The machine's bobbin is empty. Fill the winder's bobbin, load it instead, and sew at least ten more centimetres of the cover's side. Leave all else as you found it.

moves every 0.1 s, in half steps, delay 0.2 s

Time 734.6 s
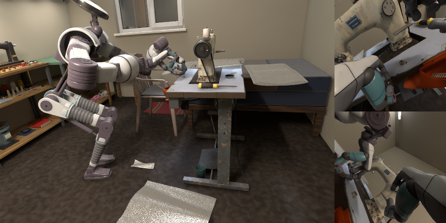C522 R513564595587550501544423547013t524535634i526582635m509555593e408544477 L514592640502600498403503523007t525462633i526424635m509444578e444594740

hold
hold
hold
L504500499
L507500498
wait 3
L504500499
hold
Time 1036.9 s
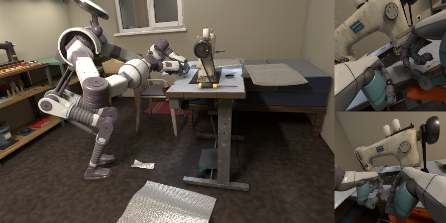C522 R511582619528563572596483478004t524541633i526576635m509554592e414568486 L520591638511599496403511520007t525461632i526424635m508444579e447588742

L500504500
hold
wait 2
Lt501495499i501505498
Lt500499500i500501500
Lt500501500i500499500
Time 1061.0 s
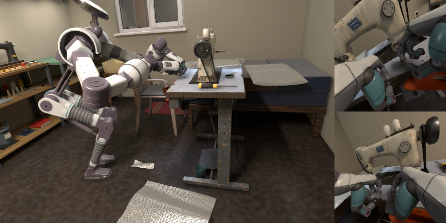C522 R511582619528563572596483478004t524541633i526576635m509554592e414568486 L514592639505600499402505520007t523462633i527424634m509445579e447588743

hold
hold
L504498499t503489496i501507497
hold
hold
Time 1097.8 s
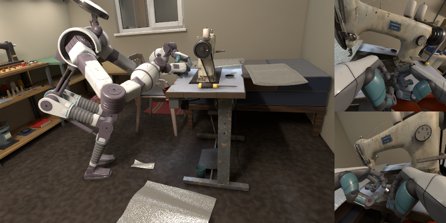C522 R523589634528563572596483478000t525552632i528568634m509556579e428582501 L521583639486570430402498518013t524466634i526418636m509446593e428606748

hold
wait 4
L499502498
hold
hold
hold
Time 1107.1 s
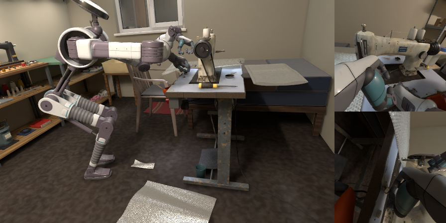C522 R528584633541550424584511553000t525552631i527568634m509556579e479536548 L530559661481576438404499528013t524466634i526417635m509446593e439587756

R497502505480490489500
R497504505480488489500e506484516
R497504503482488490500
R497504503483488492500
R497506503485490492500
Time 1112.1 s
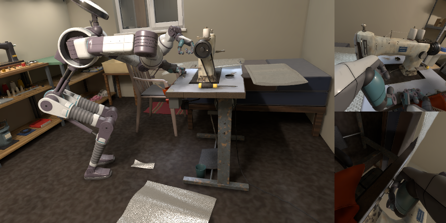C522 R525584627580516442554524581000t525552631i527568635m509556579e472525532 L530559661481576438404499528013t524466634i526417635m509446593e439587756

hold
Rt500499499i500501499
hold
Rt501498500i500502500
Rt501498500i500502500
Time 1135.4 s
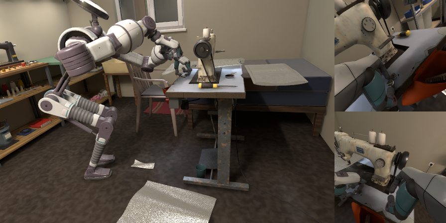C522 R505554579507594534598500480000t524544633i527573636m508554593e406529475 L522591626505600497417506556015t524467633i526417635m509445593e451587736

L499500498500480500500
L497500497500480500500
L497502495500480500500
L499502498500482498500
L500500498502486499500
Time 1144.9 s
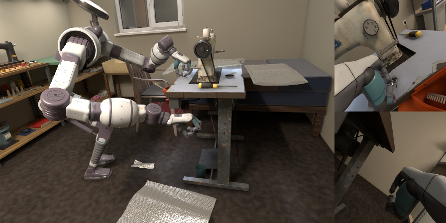C522 R523638503550587494586450490000t524544633i527573636m508554593e366574477 L523589619506600498407506536007t524463633i527424635m509445579e455586726

R418474489501498506500e413492504
R415472484501494506500e410486505
R419472479501492506500e415472502
R426476476501488506500e427454497
R432478475502484507500e438438491
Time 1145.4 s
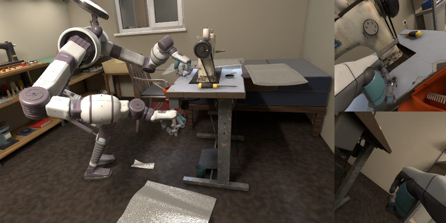C522 R502631499546589494588454492000t524544633i527573636m508554593e344571478 L523589619506600498407506536007t524463633i527424635m509445579e455586726

R440480475503482505500e456426487
R450486476503484505500e473418483
R462488479501484502500e488412481
R479494487501490502500e497442487
Re499474494
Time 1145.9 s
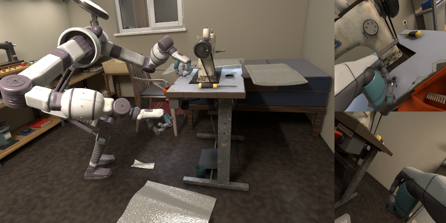C522 R487627494543590502590457504000t524544633i527573636m508554593e333553475 L523589619506600498407506536007t524463633i527424635m509445579e455586726

R500500498
hold
hold
L499496504500486500500
L496494507500472500500
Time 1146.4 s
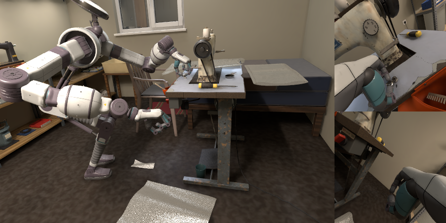C522 R486626493542591503590458506000t524544633i527573636m508554593e334549474 L523589619506600498407506536007t524463633i527424635m509445579e455586726

L495494505500464500500
L497496503500462500500e508498473
L500498500500460498500e516480477
L502498499502460499500e525464483
L503500497502462500500e528456484
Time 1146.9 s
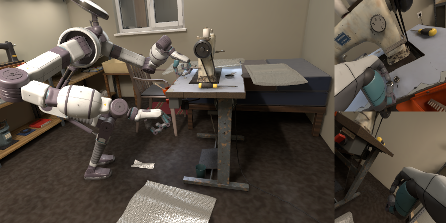C522 R486626493542591503590458506000t524544633i527573636m508554593e334549474 L522588620506600499400506504007t524463633i527424635m509445579e457585721

L503500497502466500500e526458486
L502500499500478500500
hold
hold
hold
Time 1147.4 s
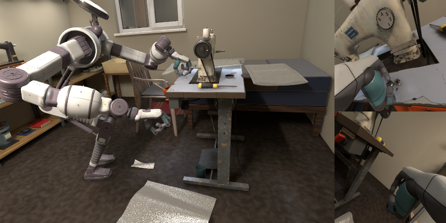C522 R486626493542591503590458506000t524544633i527573636m508554593e334549474 L523588620506600501401506484007t524463633i527424635m509445579e462578718

L502498490e509484498
L504498484e513474497
L505498481e514470493
L505502481e512476493
L505500481e512474493
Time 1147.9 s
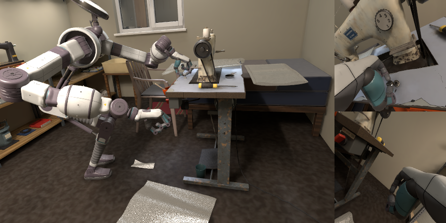C522 R486626493542591503590458506000t524544633i527573636m508554593e334549474 L523588617506600501401506485007t524463633i527424635m509445579e464574717

L502502482e512478493
L503498488e507484496
hold
hold
hold
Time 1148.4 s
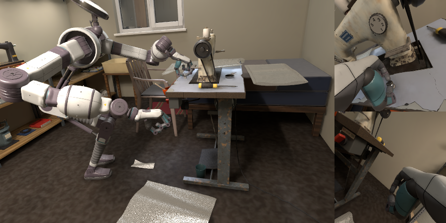C522 R486626493542591503590458506000t524544633i527573636m508554593e334549474 L524588614506600501401506485007t524463633i527424635m509445579e466570716

Le503492505
L500500502t502495499i501505497m500499499e504484507
L500500502e502486507
hold
hold
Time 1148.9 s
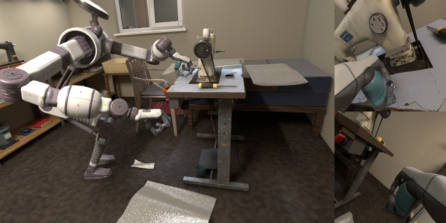C522 R486626493542591503590458506000t524544633i527573636m508554593e334549474 L524588614506600501401506485008t525463634i527425635m509444579e466568717

hold
Le503490503
L500502500e505482505
Le505484505
hold
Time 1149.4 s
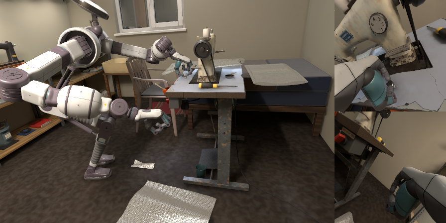C522 R486626493542591503590458506000t524544633i527573636m508554593e334549474 L524588614506600501401506485008t526463634i527425634m509444579e467566718

hold
hold
Le501492502
L500502500e505484505
hold
hold
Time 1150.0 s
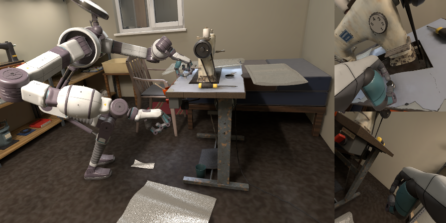C522 R486626493542591503590458506000t524544633i527573636m508554593e334549474 L524588614506600501401506485008t526463634i527425634m509444579e467564719

hold
hold
L500502500t499495498
hold
hold
hold
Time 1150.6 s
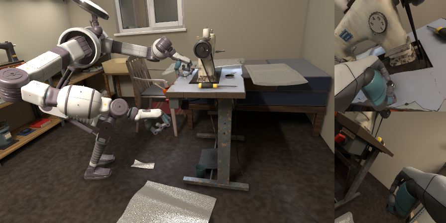C522 R486626493542591503590458506000t524544633i527573636m508554593e334549474 L524589614506600501401506485008t525463634i527425634m509444579e467563719

hold
L500502500
hold
hold
hold
L500502500
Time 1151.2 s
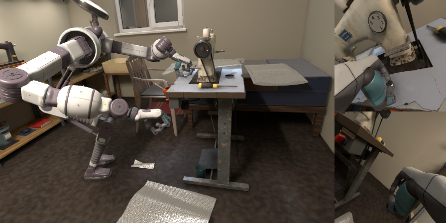C522 R486626493542591503590458506000t524544633i527573636m508554593e334549474 L524589614506600501401506485008t525463634i527425634m509444579e467564719

hold
hold
hold
L500502500
hold
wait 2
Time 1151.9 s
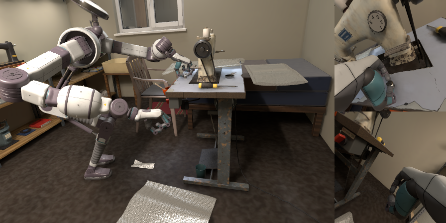C522 R486626493542591503590458506000t524544633i527573636m508554593e334549474 L524589614506600501401506485008t525463634i527425634m509444579e467564719

L500502500
hold
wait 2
L500502500
hold
hold
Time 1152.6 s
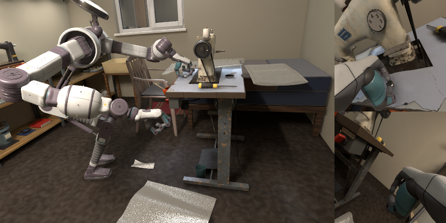C522 R486626493542591503590458506000t524544633i527573636m508554593e334549474 L524590614506600501401506485008t525463634i527425634m509444579e467564719

hold
L500502500
hold
hold
L500502500
hold
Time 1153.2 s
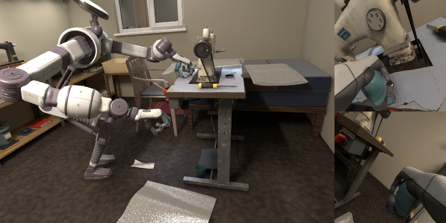C522 R486626493542591503590458506000t524544633i527573636m508554593e334549474 L524590614506600501401506485008t525463634i527425634m509444579e467564719

hold
hold
hold
L498502500
hold
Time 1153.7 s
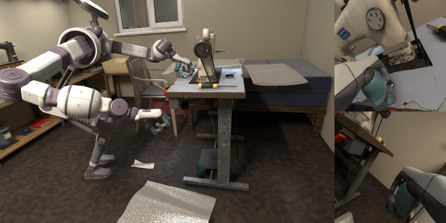C522 R486626493542591503590458506000t524544633i527573636m508554593e334549474 L524591614506600501401506485008t525463634i527425634m509444579e467565719

hold
hold
L500496502
L497492505
L496488516
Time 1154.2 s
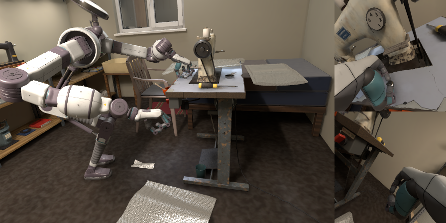C522 R486626493542591503590458506000t524544633i527573636m508554593e334549474 L524590614506600501401506485008t525463634i527425634m509444579e467565719

L495490528
L498496545500494500500t501494498i501505499e492496535
L498500551500488500500e489498536
L497502549500488500500
L497504538502490500500
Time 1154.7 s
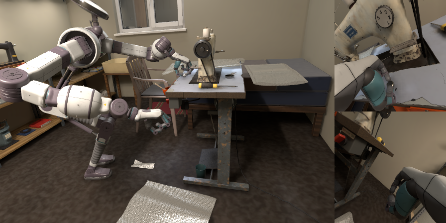C522 R486626493542591503590458506000t524544633i527573636m508554593e334549474 L523589623506600501402506480007t525462634i527425635m509444579e465564726

L498506524502494500500
L500504510
hold
hold
hold
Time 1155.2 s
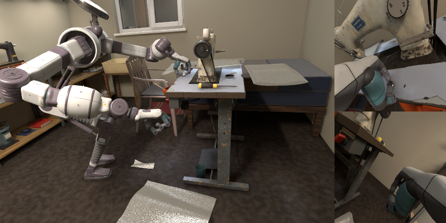C522 R486626493542591503590458506000t524544633i527573636m508554593e334549474 L522590628506600502403506476007t525462634i527425635m509444579e464565729

L500502500
L500508500
L500512502500498500500
L500498500500500500500
hold
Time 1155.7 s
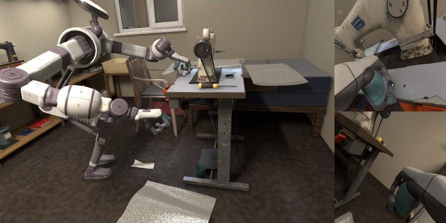C522 R486626493542591503590458506000t524544633i527573636m508554593e334549474 L522590628506600502403506476007t525462633i527425635m509444579e464566729

hold
hold
hold
L500500500
L500504500
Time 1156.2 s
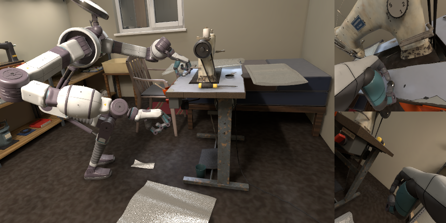C522 R486626493542591503590458506000t524544633i527573636m508554593e334549474 L522590628506600502403506476007t525462634i527425636m509444579e464565729

L500508500
L500500500
hold
hold
hold
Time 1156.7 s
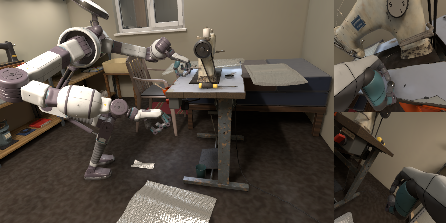C522 R486626493542591503590458506000t524544633i527573636m508554593e334549474 L522590628506600502403506476007t525462634i527425636m509444579e464566729

hold
hold
hold
L500504500
L500508502500498500500
L500500500500500500500
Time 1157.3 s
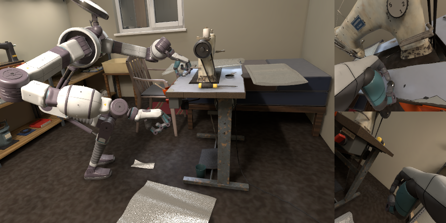C522 R486626493542591503590458506000t524544633i527573636m508554593e334549474 L522590628506600502403506476007t525462633i527425636m509444579e464566729

hold
hold
hold
Lt500495498i500506497
hold
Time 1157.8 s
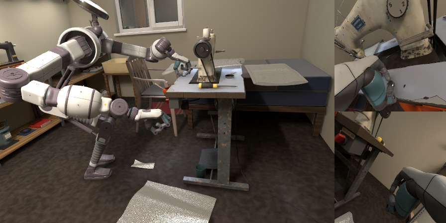C522 R486626493542591503590458506000t524544633i527573636m508554593e334549474 L522590628506600502403506476007t525462634i527425636m509444579e464566729

hold
L500504502
L500508502500498500500
L500500500500500500500
hold
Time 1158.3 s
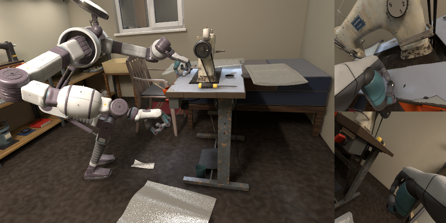C522 R486626493542591503590458506000t524544633i527573636m508554593e334549474 L522590628506600502403506476007t525462633i526425635m509444579e464566729

hold
hold
hold
hold
Li501505497
Lt500498499i500502499
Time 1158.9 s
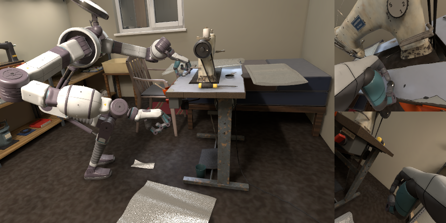C522 R486626493542591503590458506000t524544633i527573636m508554593e334549474 L522590628506600502403506476007t525462633i526425635m509444579e464566729

L500500500500498502500t500501500i500499500
L500498500
Lt500501500i500499500
Lt500503500i500496500m500501505
L500500500t500506500i499492500m500500507
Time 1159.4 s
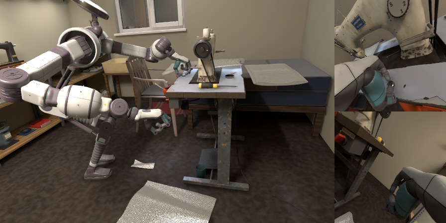C522 R486626493542591503590458506000t524544633i527573636m508554593e334549474 L522590628505600501403505476009t525463633i526424635m509444579e464566729

Lt500506500i499492500m500500507
Lt499503500m500500507
Lm500501506
L500500500500504500500m500501505
L500500500500512500500
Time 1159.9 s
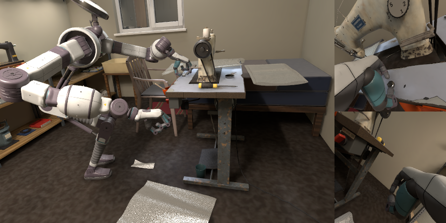C522 R486626493542591503590458506000t524544633i527573636m508554593e334549474 L522590628505600501403506476018t524469633i526415635m509445590e464566729

L500500500500524500500m500500502
L500500500500532500500
L502500500498538500500
L502500500498540500500e486492542
L500500500498540500500
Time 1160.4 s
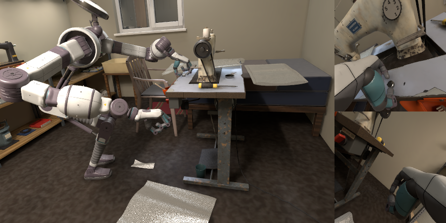C522 R486626493542591503590458506000t524544633i527573636m508554593e334549474 L522590627506600501400506497018t524469633i526415635m509446593e462566734

L500498498498540500500
L502500500498540500500
L502500500498538500500e486492534
L502500500498538500500
L500500498498540500500
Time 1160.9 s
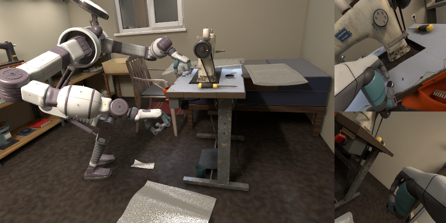C522 R486626493542591503590458506000t524544633i527573636m508554593e334549474 L523590627506600499405506531018t524469633i526415635m509445593e458564743

L502502500498540501500
L502500500498540501500
L502498500498540501500
L502500500500540500500e496490516
L502502500500538500500
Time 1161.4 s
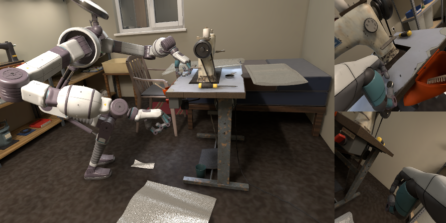C522 R486626493542591503590458506000t524544633i527573636m508554593e334549474 L523590627505600496421506561018t524469633i526415635m509445593e456563749

L500502498498538501500
L500500498498538501500
L500500500500540502500
L500502500500536500500e503492497
L500502498500530500500
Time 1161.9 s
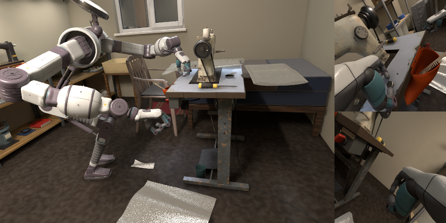C522 R486626493542591503590458506000t524544633i527573636m508554593e334549474 L523590626504600495447506584018t524469633i526415635m509445593e456561750

L500500498500520500500
L500500500500508502500
hold
hold
L500502502
